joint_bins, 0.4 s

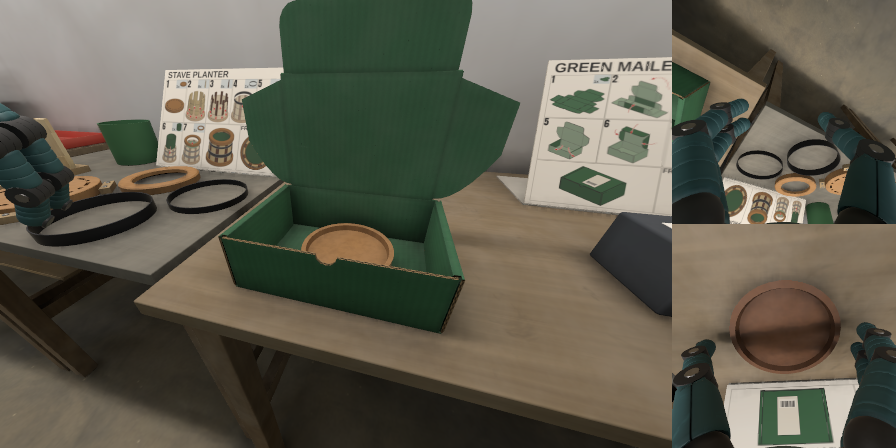R joints 77 115 -116 75 140 -41 -107, 253 -746 807, 12 -6 -99, 52 86 1, 126, tips 0 -84 141, 12 83 142, -12 82 143. L joints 89 76 -63 132 86 -87 -13, 401 202 922, 14 0 -99, 0 100 0, 75, tips 0 47 146, 12 -46 147, -12 -46 147. Torso joints 435. Base. Head -15 31. Camera 190 -23 994, 83 -22 -52, -26 -97 0

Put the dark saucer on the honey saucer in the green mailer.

126 125 125 126 133 131 125 255 128 130 129 128 126 129 128 126 129 128 128 128 128 128 128 128 152 128 128 128 128 128 128 128 128 128 128 128 128 128 128 128
